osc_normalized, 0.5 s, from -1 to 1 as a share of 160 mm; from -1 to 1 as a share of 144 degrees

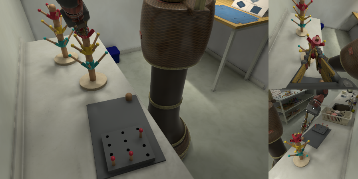R 504 165 353, 3 -70 -72, -92 -29 25, 12. Base. Camera 385 1003 697, -11 -75 -65, -99 15 -1

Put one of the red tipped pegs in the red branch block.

[-0.008, 0.011, -0.063, -0.020, 0.320, 0.292, 0.92, 0.000, 0.000, 0.000]
